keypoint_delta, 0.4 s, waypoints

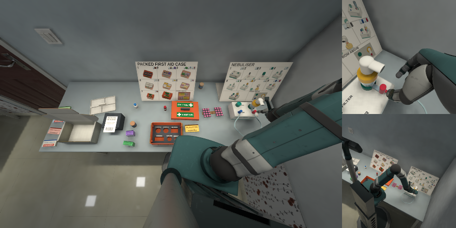R 586 664 309, -6 90 43, 100 4 6, 19, tips 15 23 124, 15 71 125, 6 43 71. Base. Camera 822, 0 92 40, 100 0 0

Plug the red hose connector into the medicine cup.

R505487475482500487472508482t500500500i500500500m500500502 B500500500
